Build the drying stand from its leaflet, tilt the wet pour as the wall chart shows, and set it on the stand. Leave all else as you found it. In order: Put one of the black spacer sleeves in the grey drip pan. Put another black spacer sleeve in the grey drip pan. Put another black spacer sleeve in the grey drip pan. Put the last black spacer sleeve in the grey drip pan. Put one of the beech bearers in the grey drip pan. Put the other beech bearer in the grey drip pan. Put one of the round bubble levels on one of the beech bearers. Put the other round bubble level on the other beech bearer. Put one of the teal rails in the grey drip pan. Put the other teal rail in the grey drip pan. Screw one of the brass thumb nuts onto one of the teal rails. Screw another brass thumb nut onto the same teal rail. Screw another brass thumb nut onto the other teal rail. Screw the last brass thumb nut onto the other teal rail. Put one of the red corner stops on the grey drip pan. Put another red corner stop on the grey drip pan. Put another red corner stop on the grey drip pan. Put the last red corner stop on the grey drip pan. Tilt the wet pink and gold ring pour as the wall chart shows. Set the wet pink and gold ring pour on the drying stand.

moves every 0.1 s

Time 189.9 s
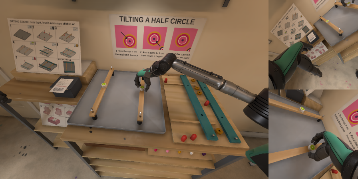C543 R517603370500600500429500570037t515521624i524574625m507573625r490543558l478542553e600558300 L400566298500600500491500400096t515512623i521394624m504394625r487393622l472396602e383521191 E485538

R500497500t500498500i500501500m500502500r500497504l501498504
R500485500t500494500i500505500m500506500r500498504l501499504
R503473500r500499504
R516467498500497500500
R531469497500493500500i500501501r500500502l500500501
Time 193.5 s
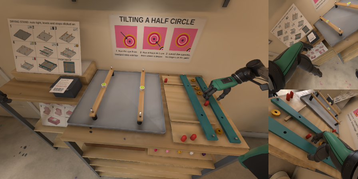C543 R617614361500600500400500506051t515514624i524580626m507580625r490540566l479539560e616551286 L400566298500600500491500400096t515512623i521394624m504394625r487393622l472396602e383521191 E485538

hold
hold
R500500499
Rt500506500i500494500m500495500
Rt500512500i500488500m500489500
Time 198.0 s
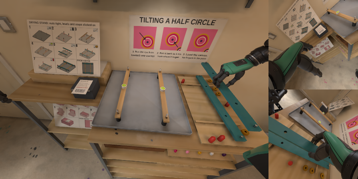C543 R617588361500600500400500506034t514523624i523571626m506572625r490543556l478542551e619543283 L400566298500600500491500400096t515512623i521394624m504394625r487393622l472396602e383521191 E485538

R498499501500501500500
R491499505500507500500
R483499510500514500500t504529490
R479499512500518500500
R478499513500519500500
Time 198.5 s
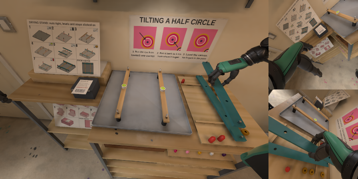C543 R611589364500600500403500523034t514523624i523571626m506572625r490543556l478542551e621542281 L400566298500600500491500400096t515512623i521394624m504394625r487393622l472396602e383521191 E485538

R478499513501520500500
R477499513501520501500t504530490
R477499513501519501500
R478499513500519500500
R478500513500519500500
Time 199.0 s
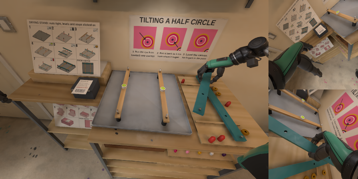C543 R601589370500600500415500552034t515523624i523572626m506572625r490543556l478542551e623540277 L400566298500600500491500400096t515512623i521394624m504394625r487393622l472396602e383521191 E485538

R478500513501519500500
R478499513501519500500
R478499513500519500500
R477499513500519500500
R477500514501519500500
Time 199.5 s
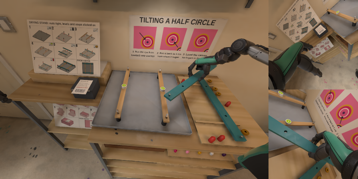C543 R588589378501600499440501580034t515523624i523571626m506572625r490543556l478542551e622541278 L400566298500600500491500400096t515512623i521394624m504394625r487393622l472396602e383521191 E485538

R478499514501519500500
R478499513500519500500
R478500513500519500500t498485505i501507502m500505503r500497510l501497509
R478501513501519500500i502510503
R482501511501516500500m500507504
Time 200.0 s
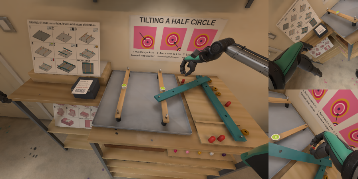C543 R577589385501600500471500596017t515533623i523565625m506565624r490540564l479539558e618546285 L400566298500600500491500400096t515512623i521394624m504394625r487393622l472396602e383521191 E485538

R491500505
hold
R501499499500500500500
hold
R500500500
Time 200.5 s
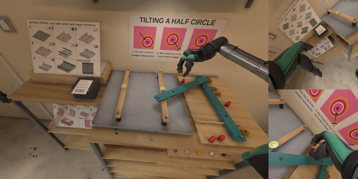C543 R574589387500600500478500598026t515527624i524567625m506568625r490540566l479539560e616547287 L400566298500600500491500400096t515512623i521394624m504394625r487393622l472396602e383521191 E485538

R502500498500499500500t500496500i500504500m500504500
R508500492500495501500t500490500i500510500m500510500
R515501487500491502500t500486500i500513500m500513500
R519502484501488504500
R518504484501486505500
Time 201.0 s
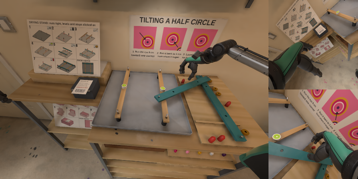C543 R579590382498600501467499594051t515514624i524580625m506580626r490540566l479539560e621544281 L400566298500600500491500400096t515512623i521394624m504394625r487393622l472396602e383521191 E485538

R514510487501485504500
R510516493501486504500
R505517497501491503500
R502513499500495502500
R500507500
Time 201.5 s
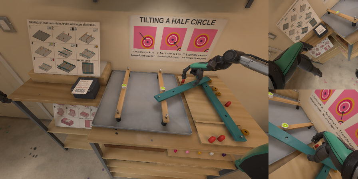C543 R584596378492600501449495586055t515512624i524581625m506581625r490540566l479539560e623542277 L400566298500600500491500400096t515512623i521394624m504394625r487393622l472396602e383521191 E485538

hold
hold
hold
hold
R501508500501500500500
R501517500
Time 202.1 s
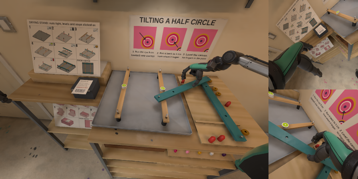C543 R584598378491600501449494586055t515512624i524581625m506581625r490540566l479539560e623542277 L400566298500600500491500400096t515512623i521394624m504394625r487393622l472396602e383521191 E485538

R500521500501500500500
R499518500
R499514500
R499511500
hold
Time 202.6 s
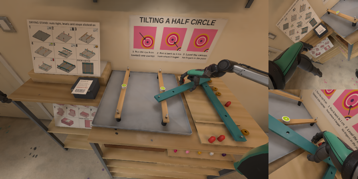C543 R583607378491600502449494586055t515512624i524581625m506581625r490540566l479539560e622545278 L400566298500600500491500400096t515512623i521394624m504394625r487393622l472396602e383521191 E485538

R500502500
hold
Rt500507500i500494500m500494500
Rt500512500i500489500m500489500
Rt500512500i500488500m500488500
Rt501503500i499498500m500498499
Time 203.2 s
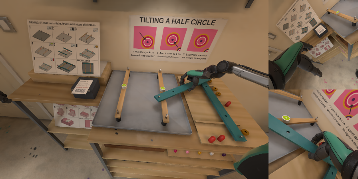C543 R583607379491600502449494586037t515520624i524572626m506572626r490540566l479539560e622545278 L400566298500600500491500400096t515512623i521394624m504394625r487393622l472396602e383521191 E485538

Rt502515496i499494498m500494497r500500498l500500498
Rt503531490i498487496m500487494r500500497l501500497
Rt504538486i498481495m500482494r500500497
Rt503536487i498481495m499482494r500500497l501501497
Rt503537486i498479494m499480493r500500497
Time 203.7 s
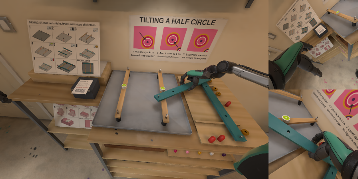C543 R583607378491600502449494586034t515523624i523572625m506572625r490540562l479539556e622545278 L400566298500600500491500400096t515512623i521394624m504394625r487393622l472396602e383521191 E485538

Rr500500497l500500498
Rt504538485r500501497l500500498
hold
Rt504537486i498481495m500482494r500501497l500501498
R500493500t503535487i498482495m500483494l500501498
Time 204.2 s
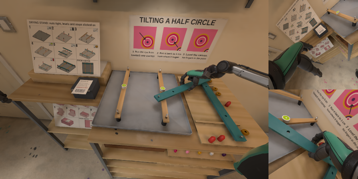C543 R583607379491600502449494586034t515523624i524571625m506571625r490541558l479540553e622545278 L400566298500600500491500400096t515512623i521394624m504394625r487393622l472396602e383521191 E485538

R500481500r500501498
R497469502500501500500t503533488i498483495m499484494l500501499
R491460504500502500500t503532489r500502499
R481464510500506499500t503531490i498484496m499485495
R469476519499511499500
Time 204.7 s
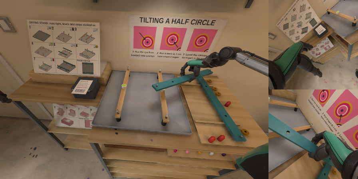C543 R578592382492600503455494589034t515522624i523571625m506572625r490543556l478541551e622543279 L400566298500600500491500400096t515512623i521394624m504394625r487393622l472396602e383521191 E485538

R459489526499515498500i499484496
R456496529499516498500
R455499529499516498500e467516536
R455500527499516498500
R455499527500516497500t503530490i498485496
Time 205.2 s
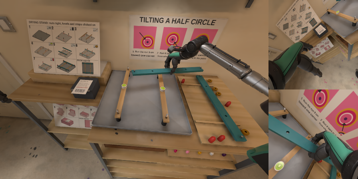C543 R555590396496600501481498598034t515522624i524571625m507572625r490543556l478541551e607552296 L400566298500600500491500400096t515512623i521394624m504394625r487393622l472396602e383521191 E485538

R455499527500515497500
R455500528499515497500
R455500528499516498500
R456500526500513498500
R460501524
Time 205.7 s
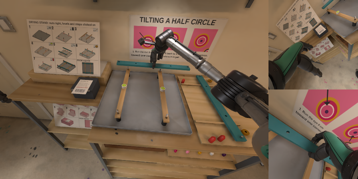C543 R533590410500600500506500600034t515522624i524571625m507572625r490543556l478541551e579553312 L400566298500600500491500400096t515512623i521394624m504394625r487393622l472396602e383521191 E485538

R466503521
R472506517
R481510512
R491513506
R498512501
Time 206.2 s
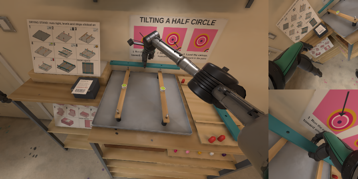C543 R522594417500600500506500600034t515522624i524571625m507572625r490543556l478541551e561550317 L400566298500600500491500400096t515512623i521394624m504394625r487393622l472396602e383521191 E485538

Rt504531490
hold
hold
R500500500
hold
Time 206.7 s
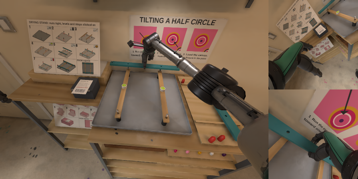C543 R523595417501600501506499600034t515522624i524571625m507571625r490543556l478541551e561551317 L400566298500600500491500400096t515512623i521394624m504394625r487393622l472396602e383521191 E485538

hold
hold
R500501499499501500500
R499505499
R499506500498501500500
R499504500
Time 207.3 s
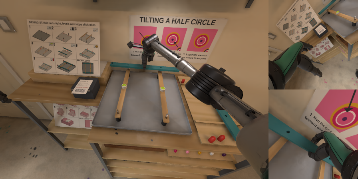C543 R522597417501600498508501600034t515522624i524571625m507571625r490543556l478541551e559551317 L400566298500600500491500400096t515512623i521394624m504394625r487393622l472396602e383521191 E485538

hold
R500500499
R500500499
R500501499
R500500499
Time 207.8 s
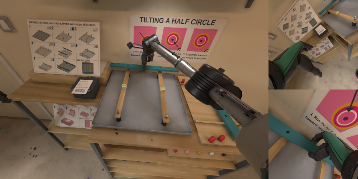C543 R522598417501600498508501600034t515522624i524571625m507572625r490543556l478541551e559551317 L400566298500600500491500400096t515512623i521394624m504394625r487393622l472396602e383521191 E485538

R501500499
R502500500
hold
R500500500
hold
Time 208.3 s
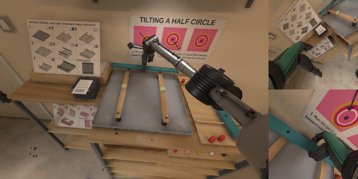C543 R522599417501600498508501600034t515522624i524571625m507571625r490543556l478541551e559551317 L400566298500600500491500400096t515512623i521394624m504394625r487393622l472396602e383521191 E485538

R499500500
hold
hold
hold
R501500500
R500502500501500500500
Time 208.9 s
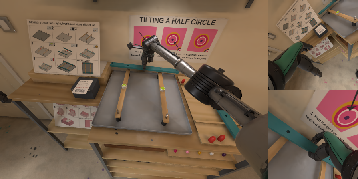C543 R522599417500600499508501600034t515522624i524571625m507571625r490543556l478541551e559551317 L400566298500600500491500400096t515512623i521394624m504394625r487393622l472396602e383521191 E485538

R500504500
R500504499
R500503500
hold
R500500500
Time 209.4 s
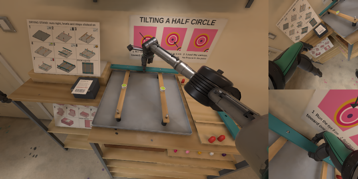C543 R522601417501600499508501600034t515522624i524571625m507571625r490543556l478541551e559552316 L400566298500600500491500400096t515512623i521394624m504394625r487393622l472396602e383521191 E485538

R501500500
R501500499
R501500498
R500500498
R499500498
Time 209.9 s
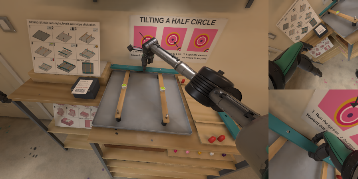C543 R522601417501600500508500600034t515523624i524572625m507572625r490543556l478541551e560553316 L400566298500600500491500400096t515512623i521394624m504394625r487393622l472396602e383521191 E485538

R498501499
R498501500
hold
R500499501
R501501501t502530490
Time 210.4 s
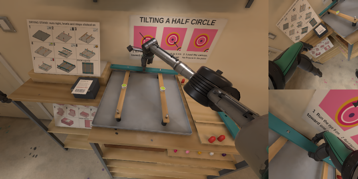C543 R522602417500600499508501600034t515523624i524572625m507572625r490543556l478541551e558553316 L400566298500600500491500400096t515512623i521394624m504394625r487393622l472396602e383521191 E485538

R501503499
R500504498
R500505499
R500504499
hold
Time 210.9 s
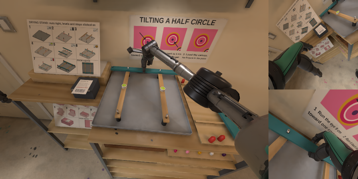C543 R522604417501600500508500600034t515523624i524572625m506572625r490543556l478541551e558554316 L400566298500600500491500400096t515512623i521394624m504394625r487393622l472396602e383521191 E485538

hold
R500501500t501524493i499488497m499489496
Rt500508498i500496499m500496499
Rt500499500i500501500m500501500
Rt500499500i500501500m500501500
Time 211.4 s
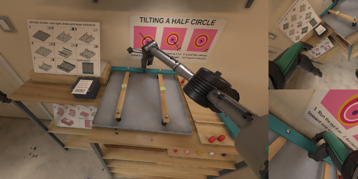C543 R522604417501600500508500600038t515521624i524573625m506573625r490543556l478541551e558554316 L400566298500600500491500400096t515512623i521394624m504394625r487393622l472396602e383521191 E485538

Rt500499500i500502500m500502500
Rt500499500i500502500m500502500
Rt500494500i500506500m500505500r500499501l500499501
Rt500490500i499509500m500508500r500499502l500499504
Rt500493500i499506500m500506500r500498506l500499503
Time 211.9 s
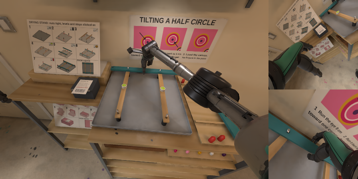C543 R522604417501600499508501600050t515515624i524580625m506579625r490542557l478541553e558554316 L400566298500600500491500400096t515512623i521394624m504394625r487393622l472396602e383521191 E485538

Rr500499504l501499506
R500498500l501499504
R500491500r500500502l501499504
R500482500
R500474499r500500502
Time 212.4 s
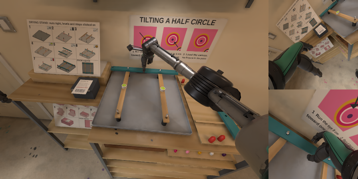C543 R522600417500600499508500600056t515511624i524582625m506582625r490541563l479539559e559553316 L400566298500600500491500400096t515512623i521394624m504394625r487393622l472396602e383521191 E485538

R501470499r500500502
R501471500
R500477500r500500502
R500488500
R500495500
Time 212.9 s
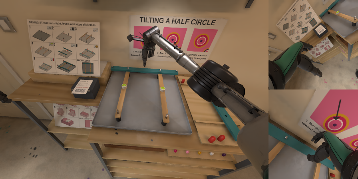C543 R522589417501600499508501600056t515511624i524582625m506582625r490541565l479539559e560549317 L400566298500600500491500400096t515512623i521394624m504394625r487393622l472396602e383521191 E485538

hold
hold
hold
B496495500
B489486500
B482476500
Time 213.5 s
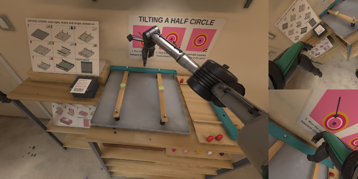C543 R523589417501600499508501600056t515511624i524582625m506582625r490541566l479539559e560548317 L400567297501600499491500400096t515512623i521394624m504394625r487393622l472396602e383521191 E485538

B477469500
R505499498 B473465501
B472464501
B474466500
B479472500
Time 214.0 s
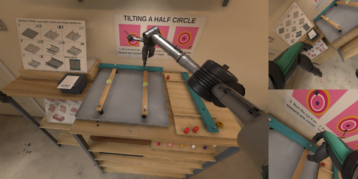C543 R522589417500600499508500600056t515511624i524582625m506582625r490541566l479539559e559549318 L400566298500600500491500400096t515512623i521394624m504394625r487393622l472396602e382521191 E485538

B485480501
B493490500
hold
hold
hold
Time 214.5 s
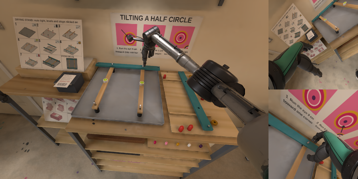C543 R522589417501600499508501600056t515511624i524582625m506582625r490541566l479539559e561548317 L400567298500600500491500400096t515512623i521394624m504394625r487393622l472396602e384521191 E485538

hold
hold
hold
hold
hold
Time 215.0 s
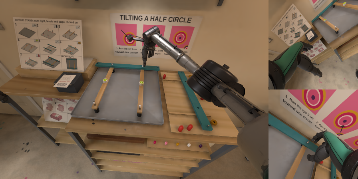C543 R522589417501600499508501600056t515511624i524582625m506582625r490541566l479539559e560548317 L400566298500600500491500400096t515512623i521394624m504394625r487393622l472396602e383521191 E485538

R511500493t500502500i500499500m500499500
R523499485500499500500t500508500i500496500m500497500r500500499l500500499
R531499481500493500500t500502500i500498500m500498500r500499501l500501500
R530499481500485500500t500507500i500496500m500496500r500499500
R529500481500481500500t500498500i500501500m500501500r500500501l500500501
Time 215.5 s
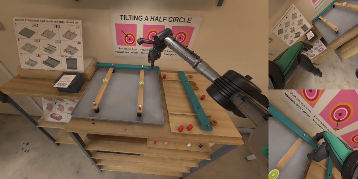C543 R534589409501600500494500600046t515517624i524578625m506578625r491540566l479540559e576554313 L400566298500600500491500400096t515512623i521394624m504394625r487393622l472396602e383521191 E485538

R527500481499480500500i500501500m500501500
R527499481499480500500
R528499482500480501500
R529499482500480501500
R528500481499480500500
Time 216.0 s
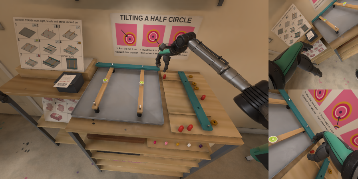C543 R548589400501600500459500591051t515514624i524580625m506580625r491540566l479539560e594556305 L400566298500600500491500400096t515512623i521394624m504394625r487393622l472396602e383521191 E485538

R528500482499480500500
R528500482500480500500
R528499482500480501500
R528499482499480501500
R528499482499480500500
